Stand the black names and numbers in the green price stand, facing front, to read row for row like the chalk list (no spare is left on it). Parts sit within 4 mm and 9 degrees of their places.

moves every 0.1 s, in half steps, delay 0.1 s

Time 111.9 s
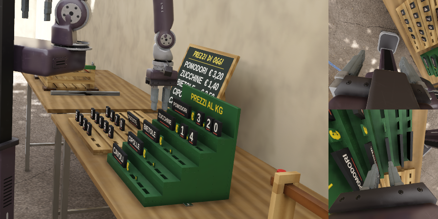C513 R503587625501600499408500462028e485462623 L377527708500600499593500463094e345435658

R442514599
R442514599e461514579 Le500498500
R443516598e448520574 Le500496500
R446514599e451520575
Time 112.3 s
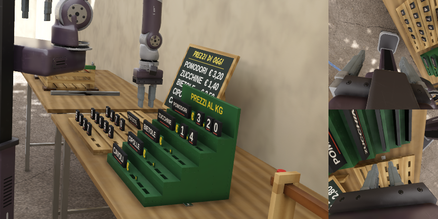C513 R491591646500600500408500462028e480464641 L377527709500600500593500463094e345435658

R447514601e458518576
R450514602503500501500e461518575
R455514604e461520568 Le500498500
R457516605
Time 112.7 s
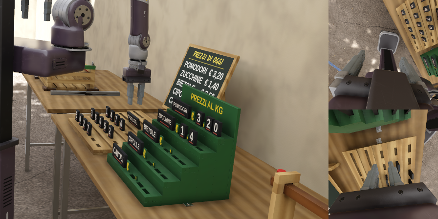C513 R481594667501600499408500462028e470468657 L376527709500600499593500463094e345435658

R459522604
R462532601
R468552589
R474574573
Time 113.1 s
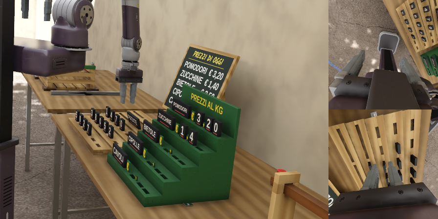C513 R473599689501600499408500462028e462475671 L376527709500600499593500463094e345435658

R484588547
R493590523
R497572508
R498548501
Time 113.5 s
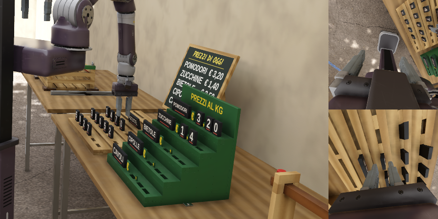C513 R469617700500600499408500462028e460492681 L376527709500600499593500463094e345435658

R497524499
hold
R499500498
hold
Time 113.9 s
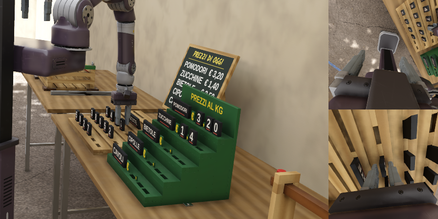C513 R469624701500600500408500462028e461498683 L376527709500600499593500463094e345435658

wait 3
R501498497
hold
hold
R497500497
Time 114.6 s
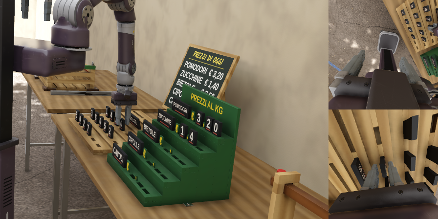C513 R469624700500600500408500462028e461498683 L376527709500600499593500463094e345435658

R497500497500500500472
hold
hold
hold
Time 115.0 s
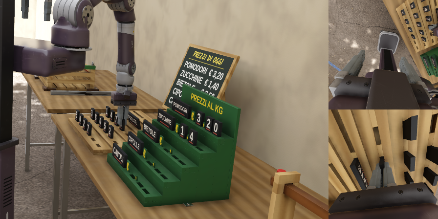C513 R469624700500600500408500462009e461499683 L376527709500600499593500463094e345435658

R499496498
R499490498
R499478498
R498446496
R498414496
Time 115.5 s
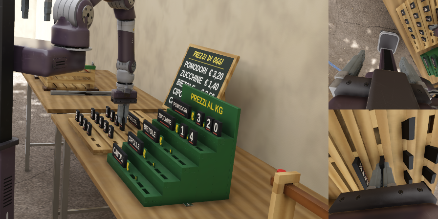C513 R469621700500600500408500462009e461497682 L376527709500600499593500463094e345435658

R498396495
R499388492
R499388487
R501388482
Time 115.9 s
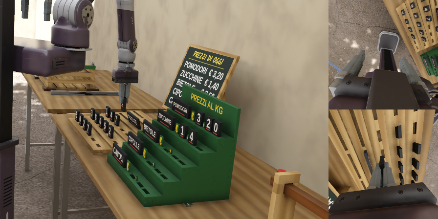C513 R469598699501600501408501462009e458478676 L376527709500600499593500463094e345435658

R503390472
R505398458
R508426435
R512454415
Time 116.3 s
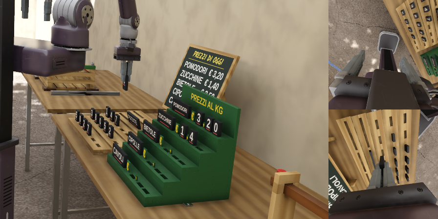C513 R470576692501600501408501462009e454459663 L376527709500600499593500463094e345435658

R515476401
R515488392
R515494388
R516494385
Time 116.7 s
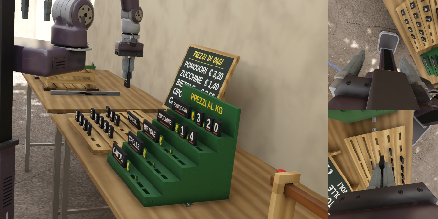C513 R473571671500600501408500462009e454451648 L376527709500600499593500463094e345435658

R516492385
R516492385
R516494385
R519492386
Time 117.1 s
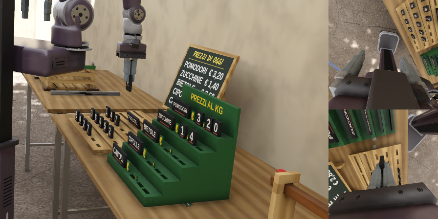C513 R477570647500600502408500462009e455447634 L376527709500600499593500463094e345435658

R524492388
R528492388
R536492391
R544492394
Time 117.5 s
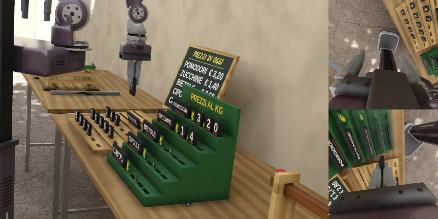C513 R482568623500600502408500462009e455446621 L376527708500600499593500463094e345435658

R551492395
R558490401
R565490407
R572490412
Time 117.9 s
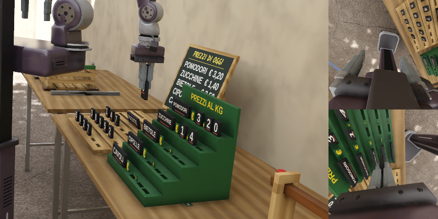C513 R494566602499600502408500462009e460447611 L376527708500600499593500463094e345435658

R579490418
R584490424
R589490429
R594492436
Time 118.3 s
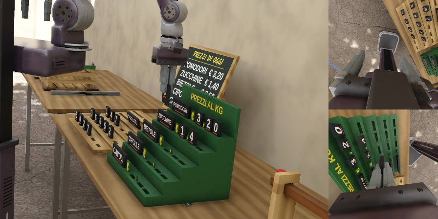C513 R511565584499600501408500462009e469452602 L376527708500600499593500463094e345435658

R594500440
R590514446
R571550457
R549582471
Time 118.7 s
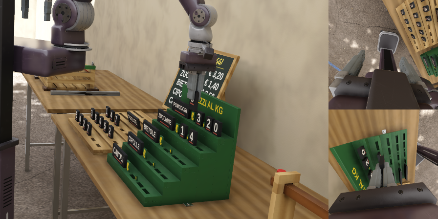C513 R530567572499600501408499462009e481461594 L377527708500600499593500463094e345435658

R527596483
R512592492
R503570497
R500544500
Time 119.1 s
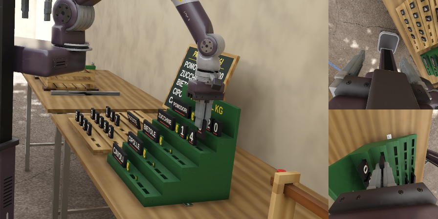C513 R535587569499600501408499462009e491477589 L377527708500600499593500463094e345435658

R498520501
hold
R498498501
hold
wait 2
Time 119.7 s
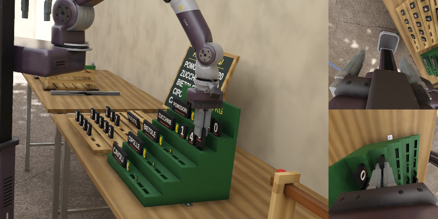C513 R536591569500600501408500462009e493481588 L376527708500600499593500463094e345435658

hold
R497498503
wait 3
R498500501
R498504501
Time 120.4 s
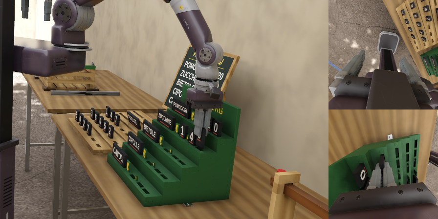C513 R536591569500600501408500462009e493481588 L376527708500600499593500463094e345435658

R497508499499498498500
R497510499
R498510501
R498510501
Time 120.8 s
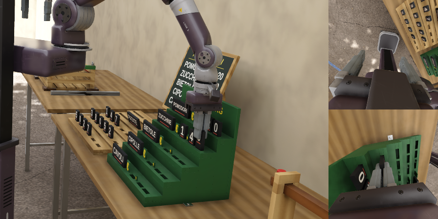C513 R535594569500600500408500461009e493482588 L376527708500600499593500463094e345435658

R498510501
R498508501
R498508501
hold
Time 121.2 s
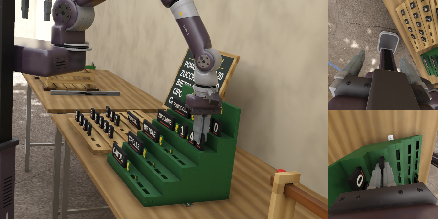C513 R535596569500600500408500461009e494484588 L376527708500600499593500463094e345435658

hold
R498498501500500500519
hold
hold
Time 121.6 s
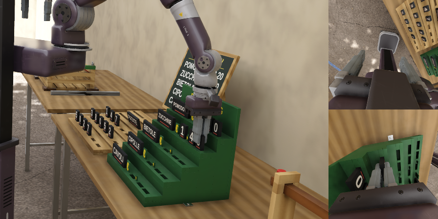C513 R535597569500600500408500461026e494485588 L376527708500600499593500463094e345435658

hold
hold
R499492503
R499484503
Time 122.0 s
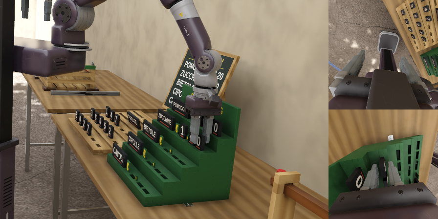C513 R535596569500600500408500461028e494485588 L376527708500600499593500463094e345435658

R495462504
R491434509
R475430531
R455444560
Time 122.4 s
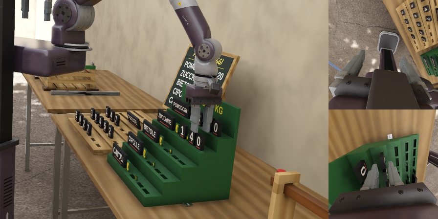C513 R535587570501600500408501461028e492478589 L377527708500600499593500463094e345435658

R440470582
R436494591
R435510593
R434518591501500502500
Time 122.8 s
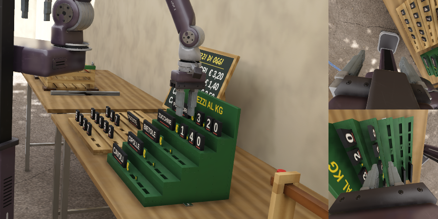C513 R522582588501600500408501461028e485466599 L376527708500600499593500463094e345435658

R434522591
R434524591
R432524592
R434524591
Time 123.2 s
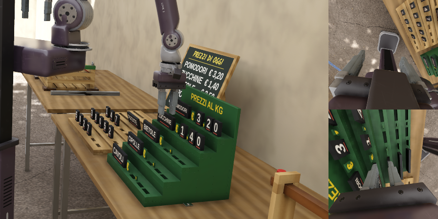C513 R509587607500600499408500461028e483464610 L377527708500600499593500463094e345435658

R432524592
R434524591
R434524591
R435524593e478518578 Le500498500
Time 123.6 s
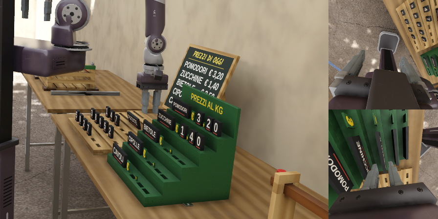C513 R495592627500600500408500461028e482465623 L376527708500600499593500463094e345435658

R432524592e464522580 Le500496500
R434522591e448524579 Le501496502
R435522593
R437520594503500501500
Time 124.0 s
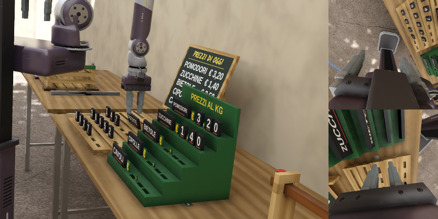C513 R481598646501600499408500461028e477469642 L376527709500600499593500463094e346434658

R437524594
R438530592
R440542586
R445552582
